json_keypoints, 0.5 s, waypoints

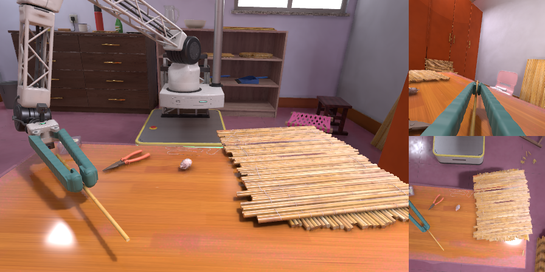R 1023 -202 504, 73 67 -11, 68 -74 0, 4. Camera 1545 66 830, -92 4 -38, 3 100 2
{"arm": {"points": [935.5, -283.1, 516.4, 1015.2, -193.5, 503.7, 1031.5, -211.2, 503.7]}}

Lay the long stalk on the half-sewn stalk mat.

{"arm": {"points": [903.4, -117.6, 534.1, 948.6, -6.4, 521.6, 970.8, -18.3, 521.6]}}
